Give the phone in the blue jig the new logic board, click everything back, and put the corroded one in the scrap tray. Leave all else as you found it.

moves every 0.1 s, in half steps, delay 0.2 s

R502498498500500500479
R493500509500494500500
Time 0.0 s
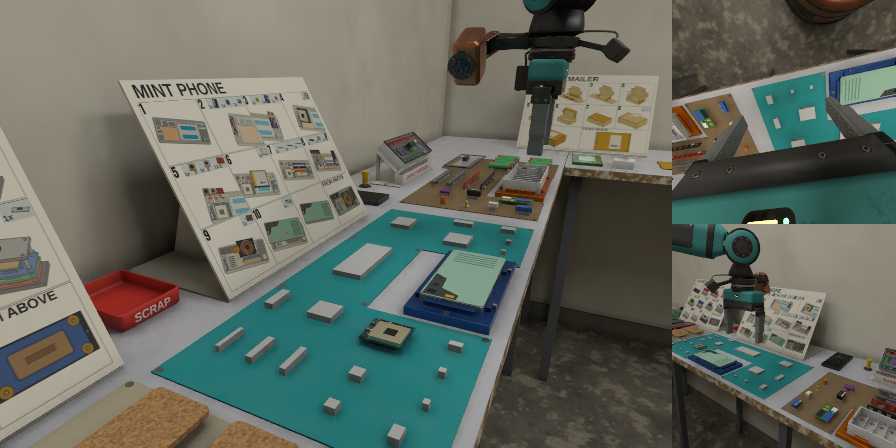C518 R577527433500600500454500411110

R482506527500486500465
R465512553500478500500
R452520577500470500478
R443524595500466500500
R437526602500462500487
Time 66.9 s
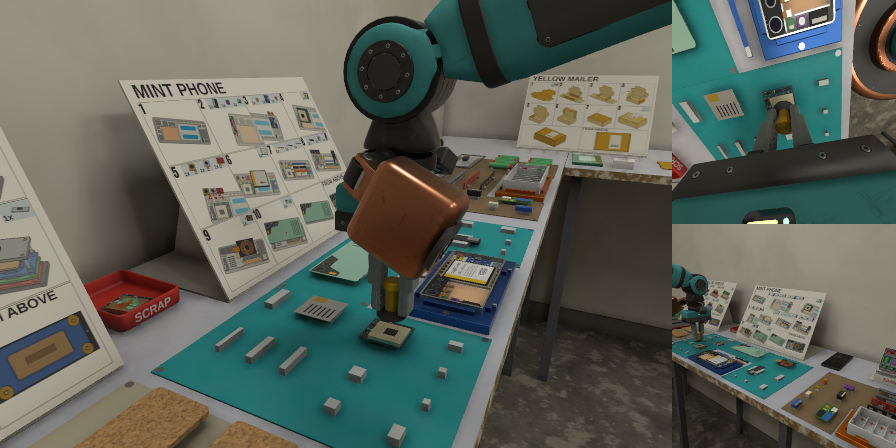C518 R513557358500600500589500454018

R502514500
R502510500
R502506500
hold
R502504500500502500500
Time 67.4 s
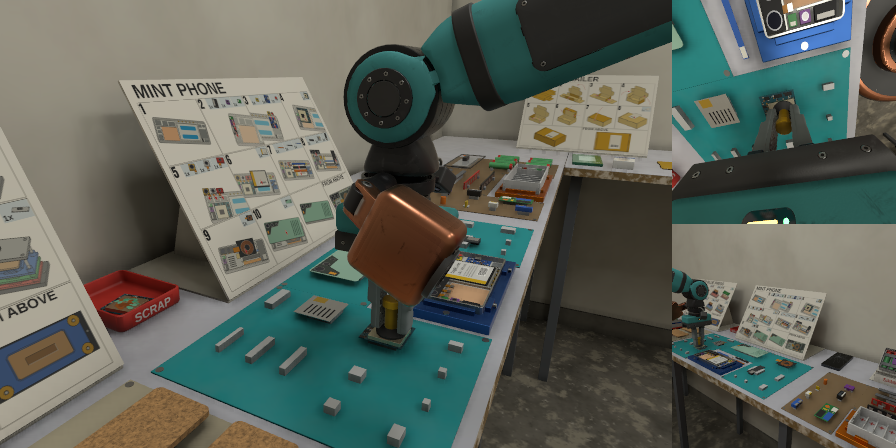C518 R513562358500600500589500454018

hold
hold
R502492498
R504478501
R520462513497500496500
R540454529497500492500
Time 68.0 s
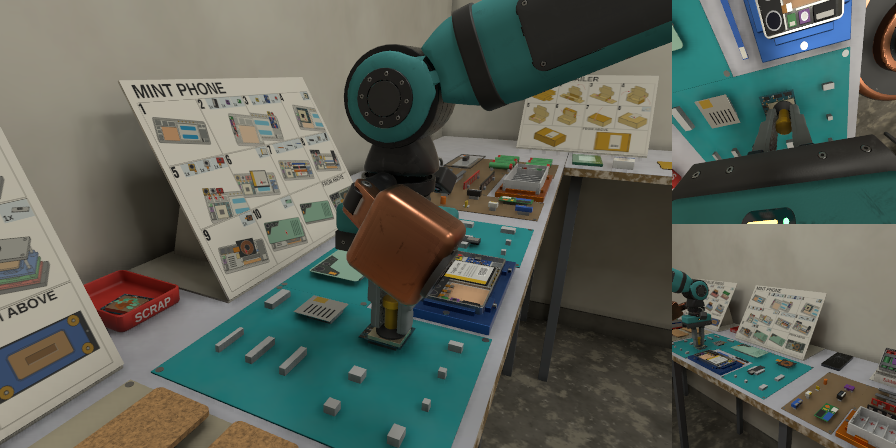C518 R513561358500600500588500453018

R570462551494500487500
R592478566494500485500
R605492576492500483500
R605502574491500481500
R587506563494500483500
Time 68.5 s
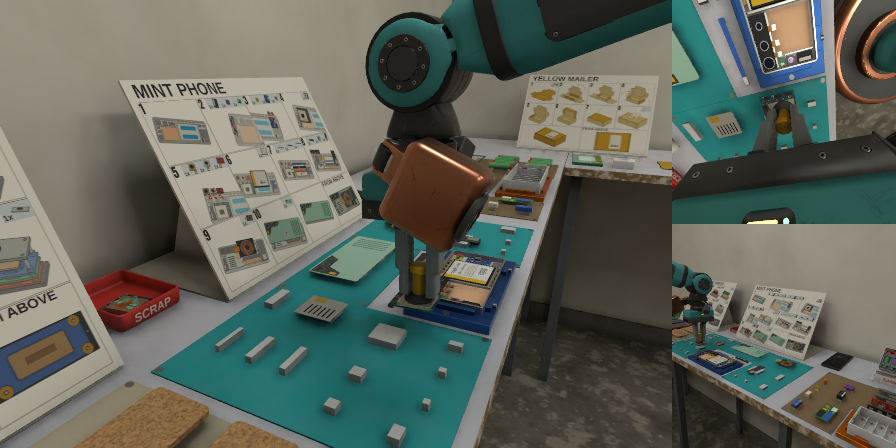C518 R526554367507600496588492453018

R565508547496500484500
R538504527
R518502512499500494500
hold
R502498500
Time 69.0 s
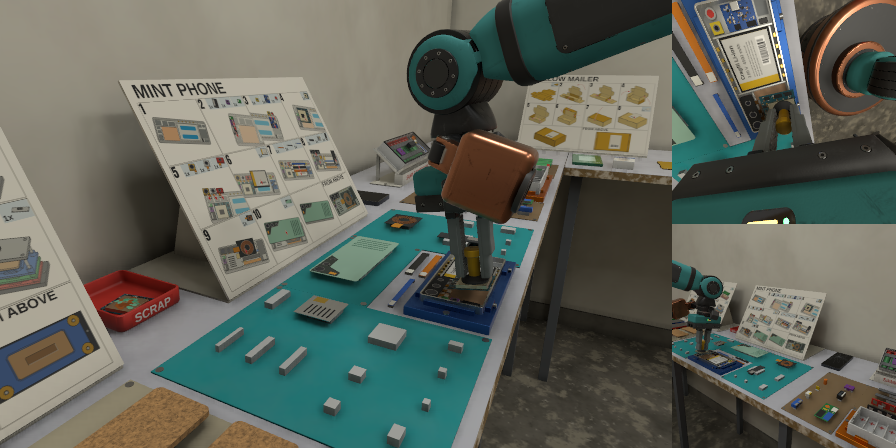C518 R541556378516598491587481454018

hold
hold
R502504498
R502512498
R502516498
R500514500
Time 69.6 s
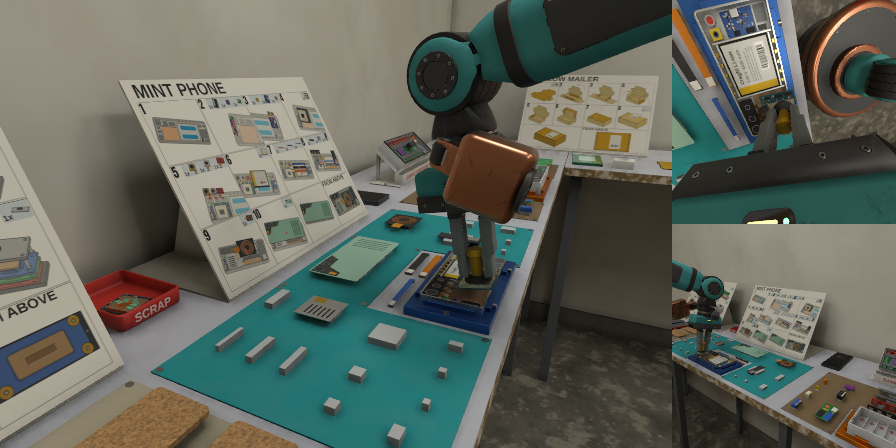C518 R541556378518598491587480454018

R498510500
R494504503500500502500
R492500503
R492498503503500504500
R494500503503500508500
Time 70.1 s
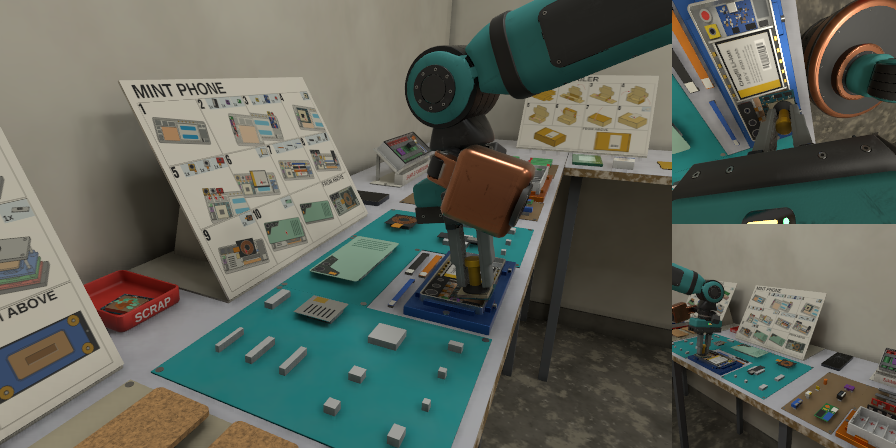C518 R541559378517598491587480454018

R498500500506500511500
R498502500508500515500
R500504500511500519500
R500506500511500521500
R502506498511500521500
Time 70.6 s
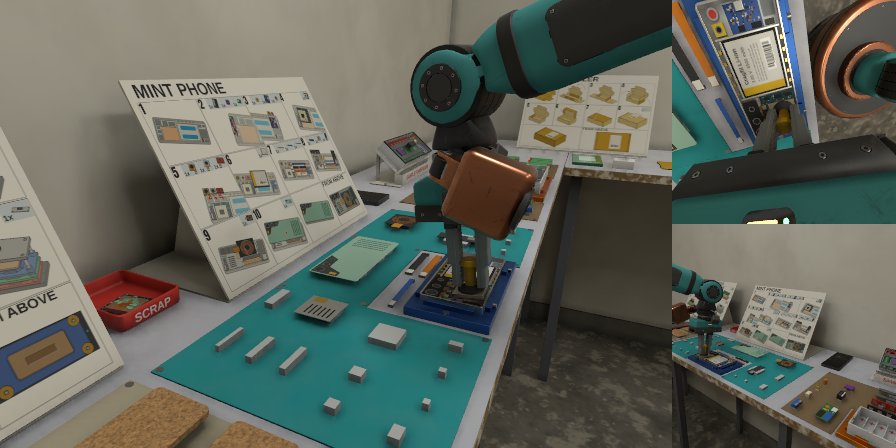C518 R540559379512599494588486454018

R502506498
R502508498
R502514498
R502518498
R502520498
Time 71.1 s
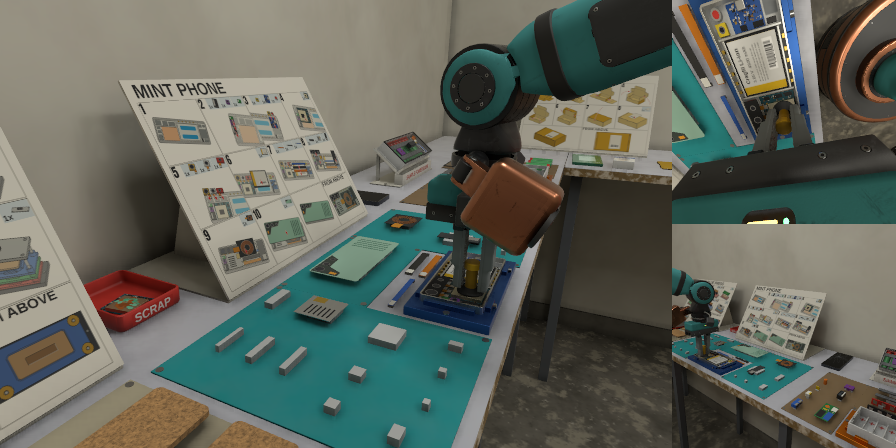C518 R540560379500600500588500453018

hold
hold
R502516498495500491500
R500516500489500479500
R500514500484500470500
R500514500484500470500
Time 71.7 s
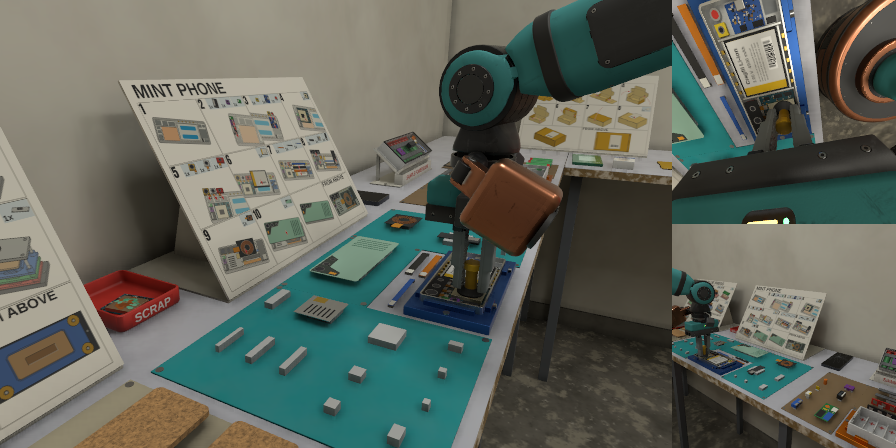C518 R540560379502600499588498453018

R500516500489500479500
R500516500494500489500
hold
hold
hold
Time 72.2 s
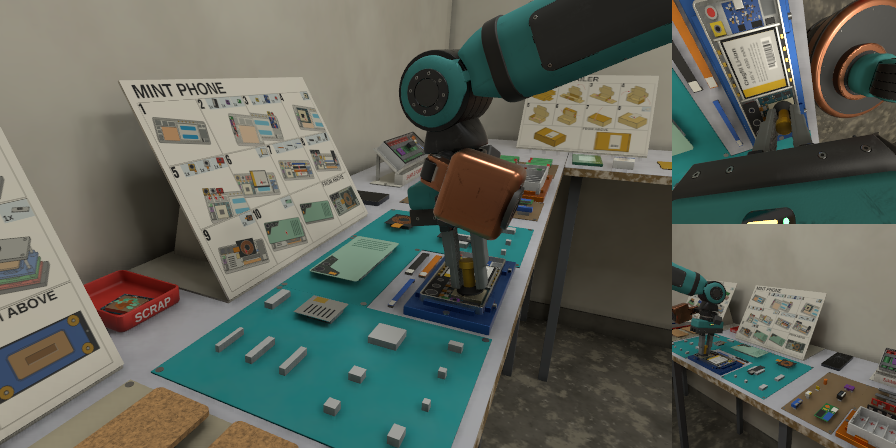C518 R539560379518598491587480454018

R502502498
R504488501500504500500
R511474519504518501500
R522460541508536503500
R534464572513554506500
R545476595517566508500
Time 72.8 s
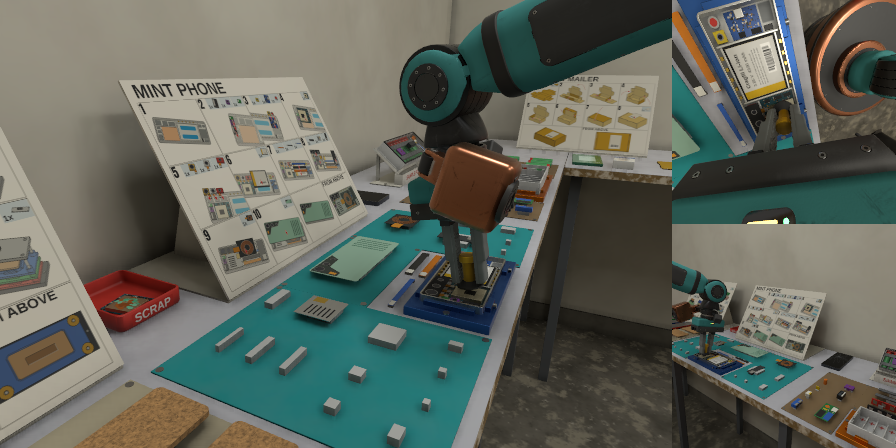C518 R540558381517598491584481449018

R552488610517574508500
R554494616517578508500
R553500618516578510500
R550506612514576510500
R543514593512568511500
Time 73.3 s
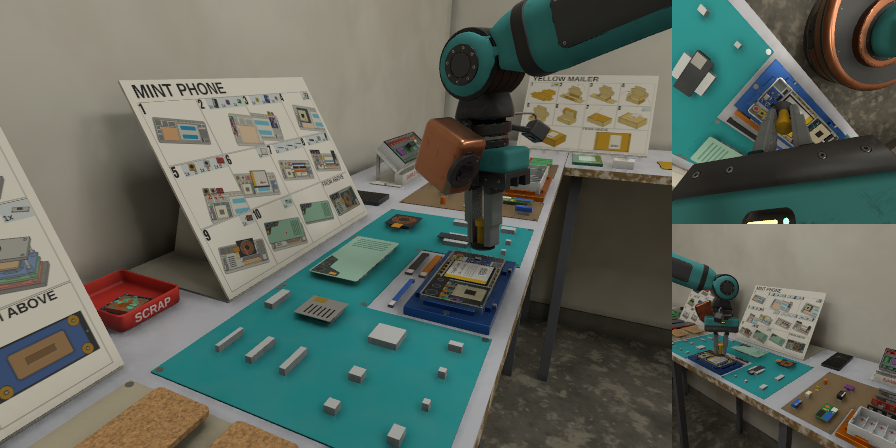C518 R550554403508600495546492412018

R533524566509558509500
R519536536507536505500
R508546515
R500540502
R500528498
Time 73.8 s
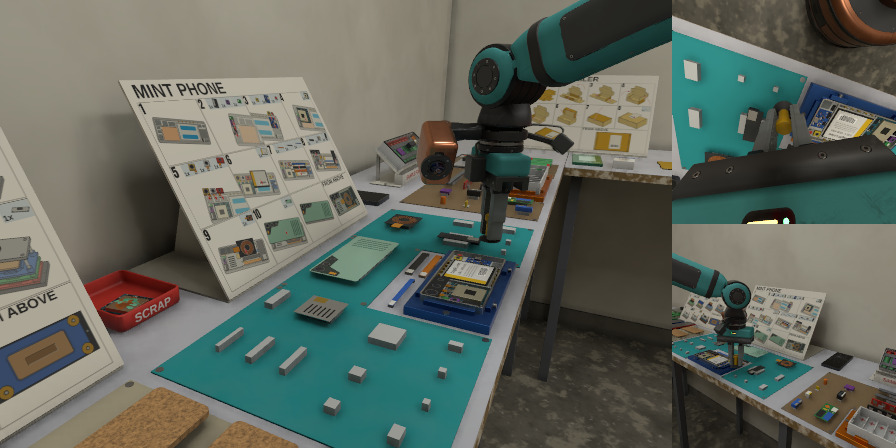C518 R558560419500600499504499400018

R501516496
R502508498
hold
R500500498500500500515
hold
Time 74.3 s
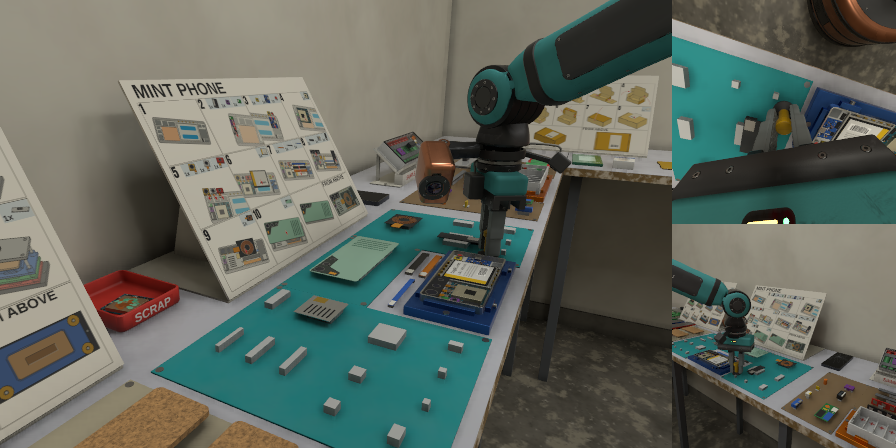C518 R558565419500600500504500400018

hold
hold
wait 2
R502454498
R500418498500502500500
R489422493502510500500
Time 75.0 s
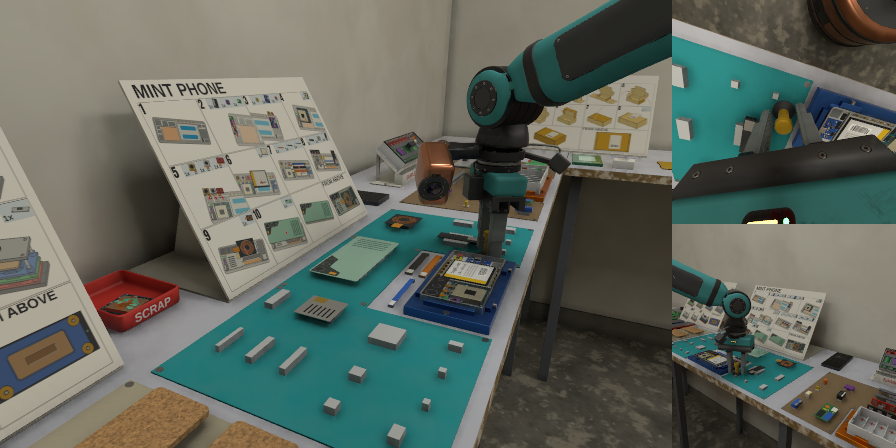C518 R558564419500600500504500400033

R474458487500518500500
R455488478500528500500
R442494474500534500538
R433494469500538500500
R431496467500540502540
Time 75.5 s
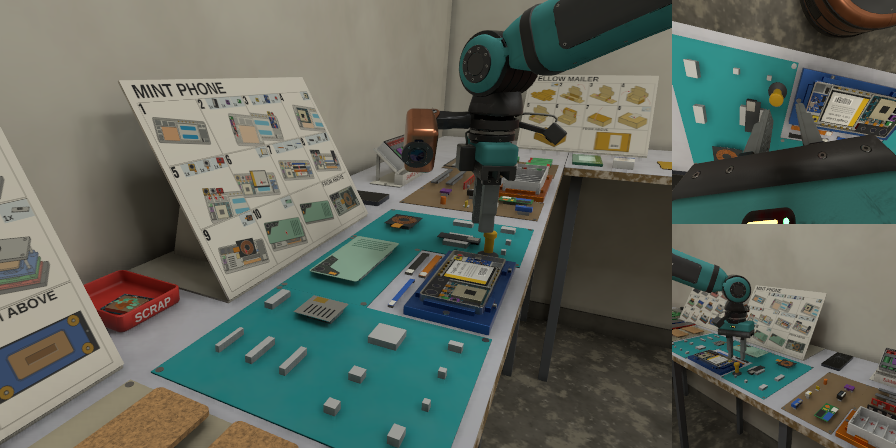C518 R552554417500600500492500400033

R431500467500540502528
R433504469500538502500
R446512475500534500500
R459520481500528500500
R478536489500518502500
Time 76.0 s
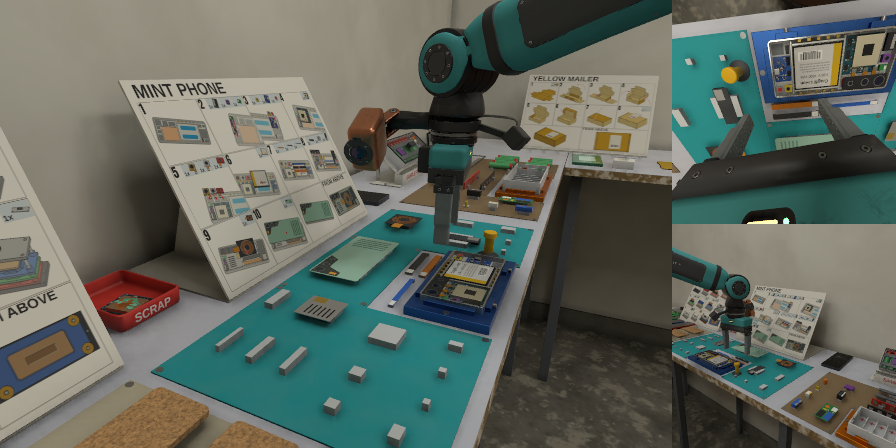C518 R536555411500600500461500408091

R491546493
R499538496
hold
R502504498
hold
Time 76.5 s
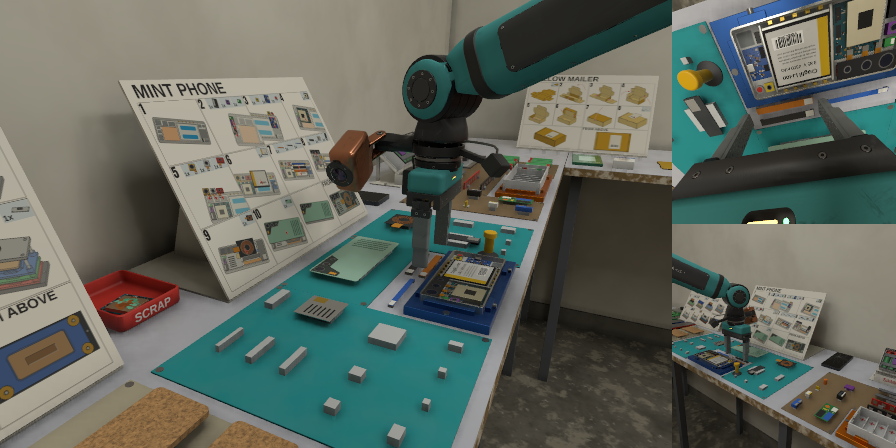C518 R533562409500600500453500412091

hold
R500510498
R500520498
R500522498
R500516498
hold
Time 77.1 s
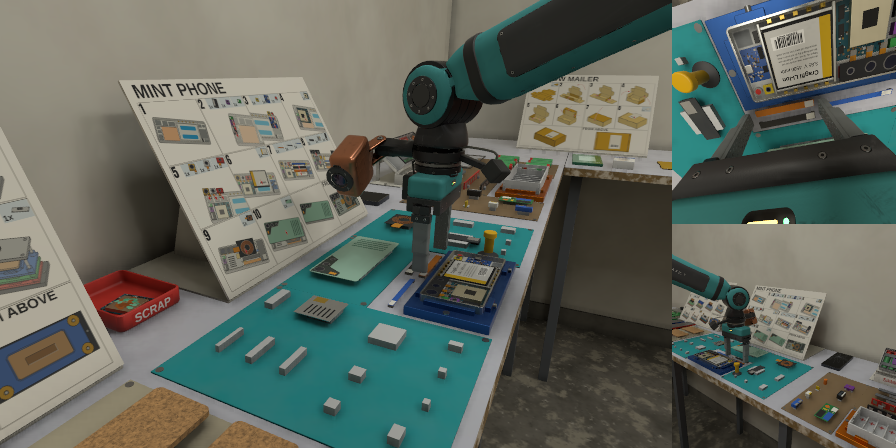C518 R533564409500600500453500412091

hold
hold
R502498498500500500495
hold
R502498498500500500495
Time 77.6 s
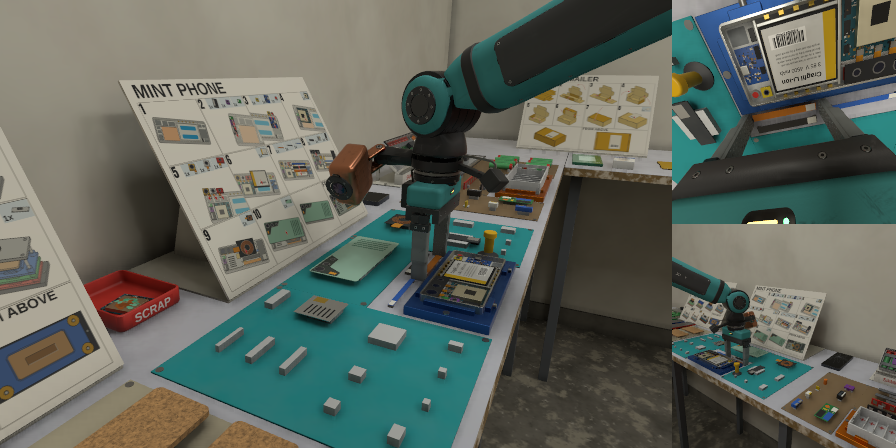C518 R533567409500600500453500412086

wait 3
R500496500500500500495
hold
hold
R502498498
hold
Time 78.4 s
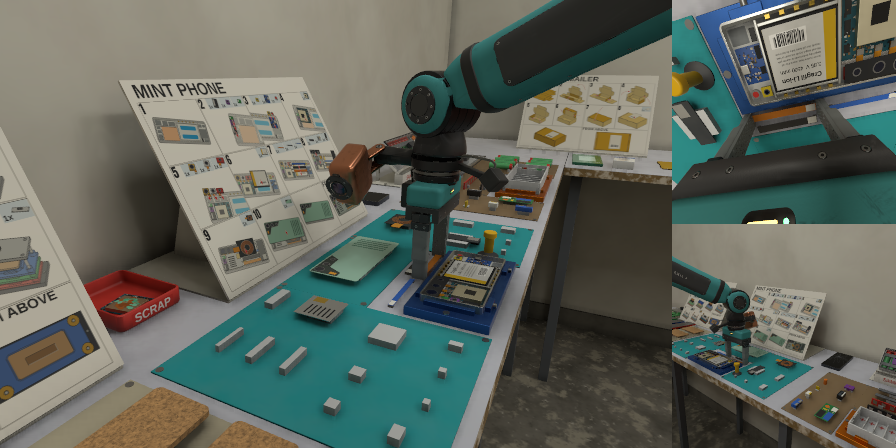C518 R533567409500600500453500412085

hold
R502474498
R503454495
R517448479
R535460461
R560476435
R573488417
R570500422
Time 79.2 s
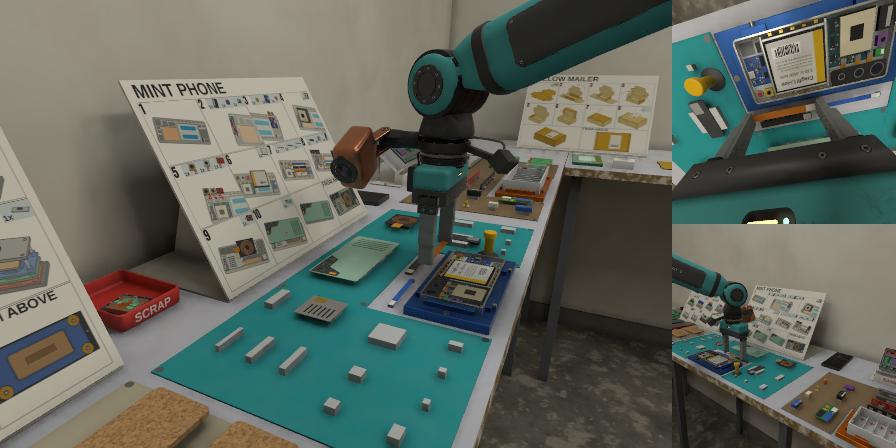C518 R537559405500600500453500411085

R554506440
R532510465
R514508484
hold
hold
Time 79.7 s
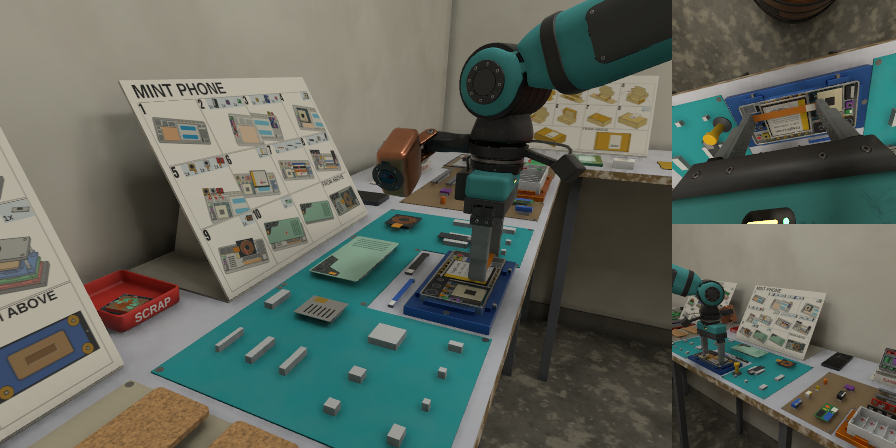C518 R548559392500600500453500411085

hold
R502502500500498500492
R504506497
R504508497
R502506498
hold
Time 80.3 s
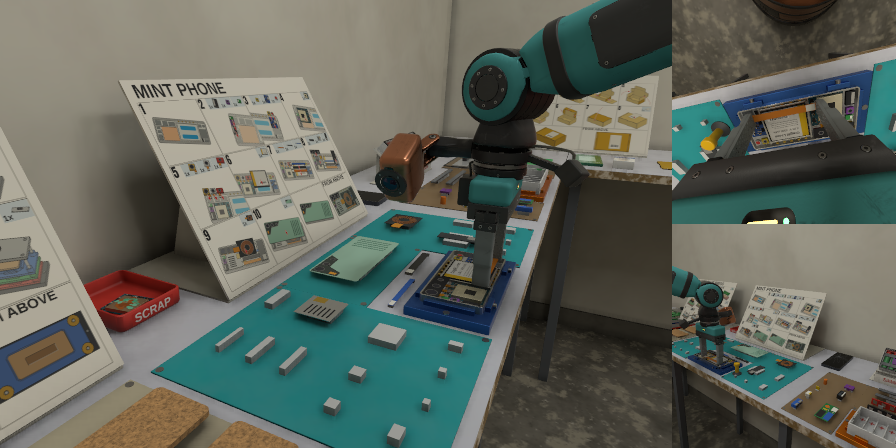C518 R549561392500600500454500411085

R500500500502500500510
R502500500502500500505
R502498498
R502492498500500500500
R502486498
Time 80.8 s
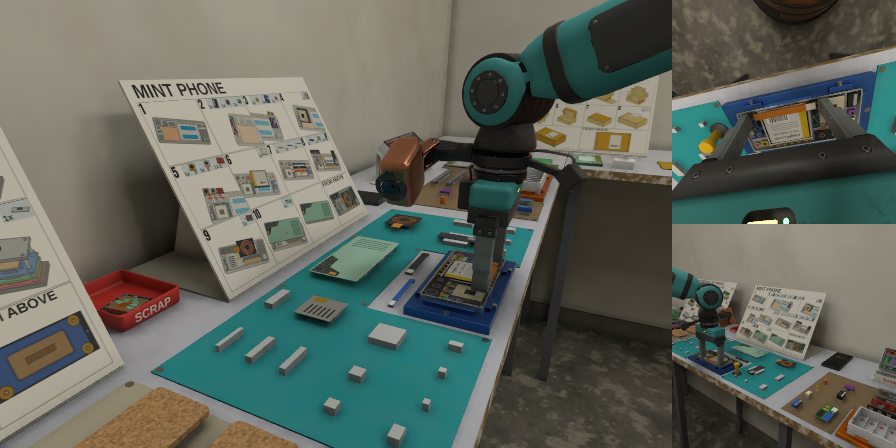C518 R549562392500600500454500411090

hold
hold
hold
hold
R500498500500500500482
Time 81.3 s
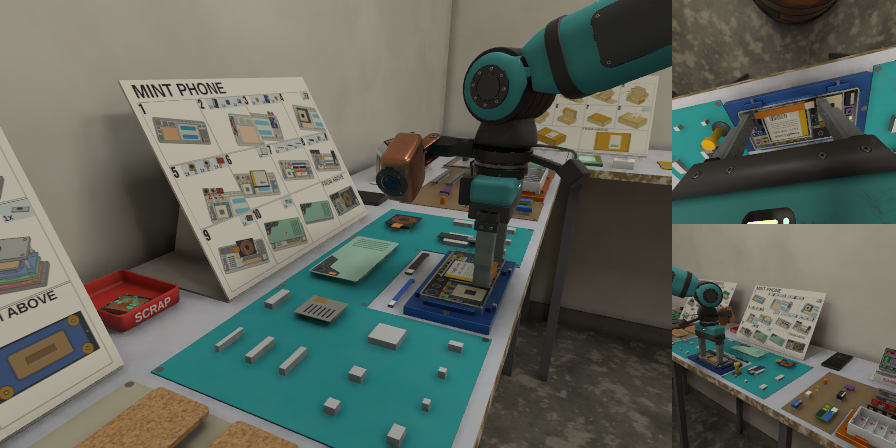C518 R549560391500600500454500411090

R500500500
R500504500
R500508500
R502514498
R502520498
R502518498
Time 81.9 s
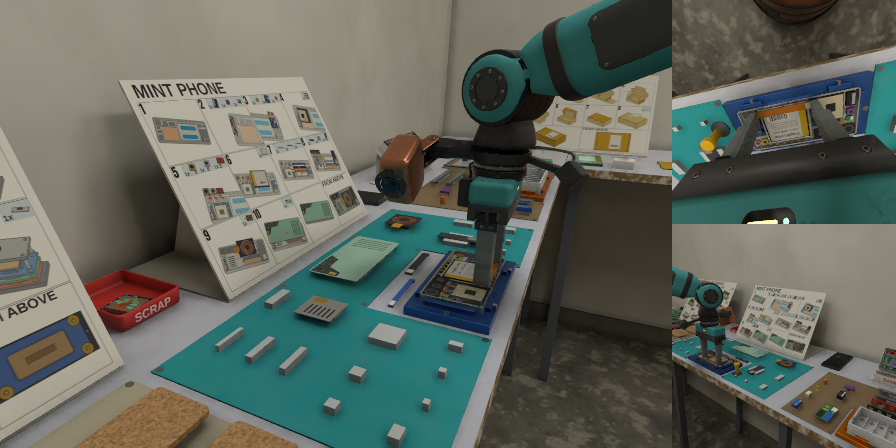C518 R549561392500600500454500411072

hold
hold
R502502498
R500490500500500500516
R488478512
R473468526500500500516
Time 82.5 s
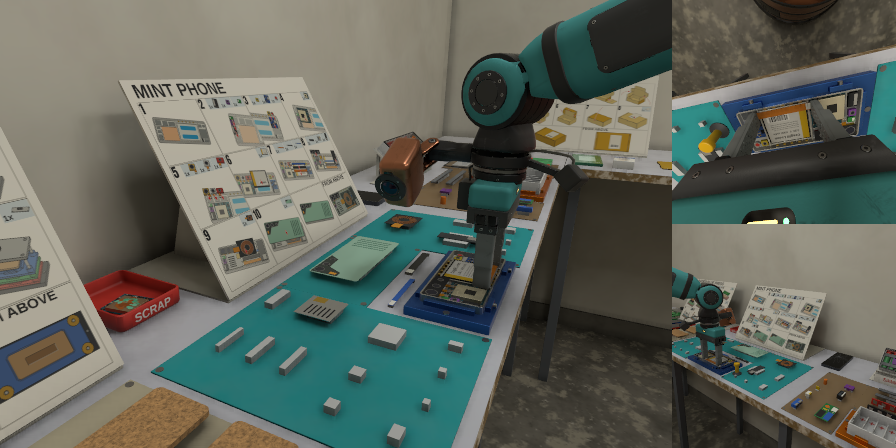C518 R549562392500600500454500411075

R452474545
R438484561
R429494570500502500500
R429502570
R439510557
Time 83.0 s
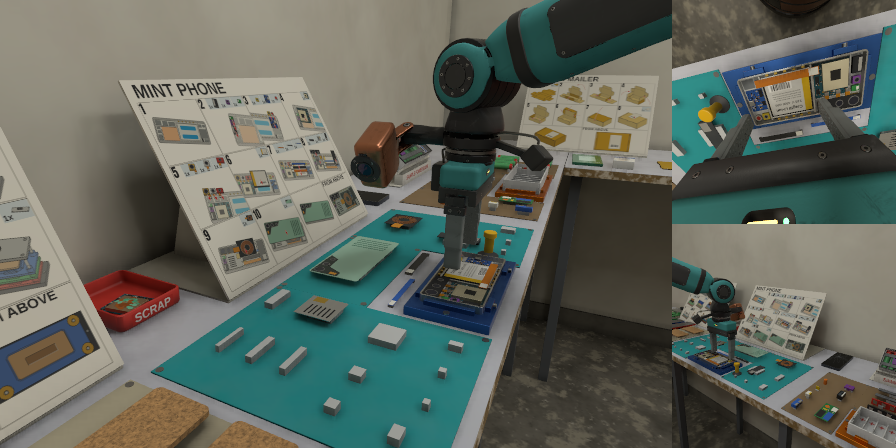C518 R538557402500600500454500411091

R455518541
R477522521
R491522509
R498514502
hold
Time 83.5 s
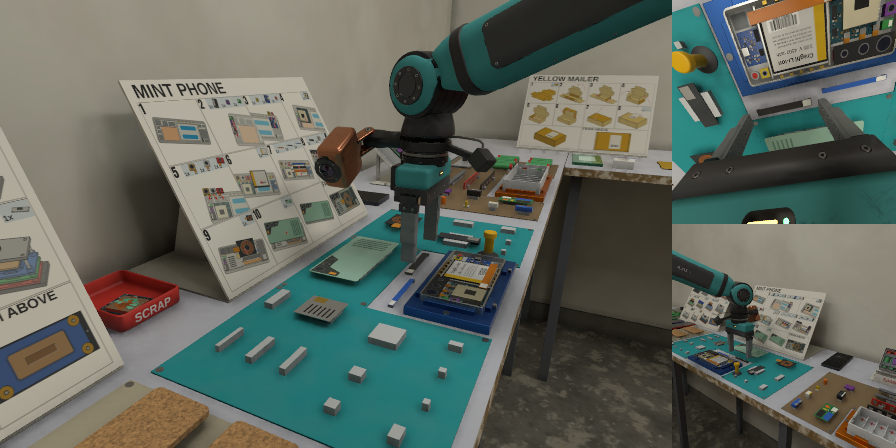C518 R529562411500600500453500412091

hold
hold
R502510498
R502520498
R502522498
R502516498
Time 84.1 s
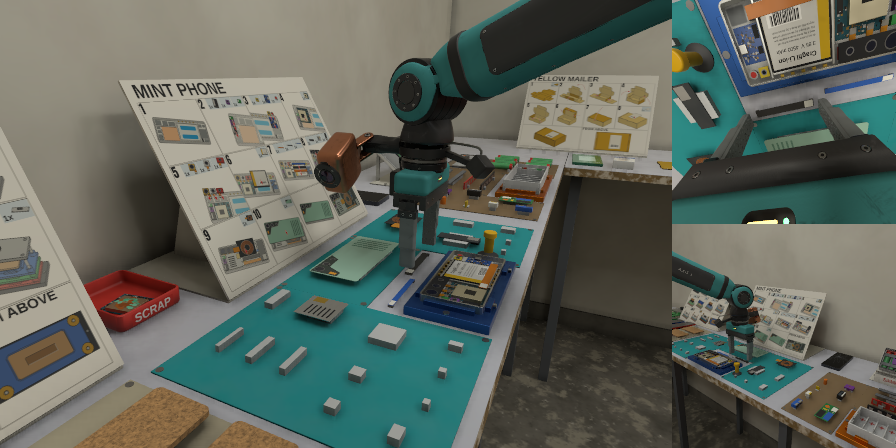C518 R529563411500600500453500411091

hold
hold
hold
R500498498500498500495
hold
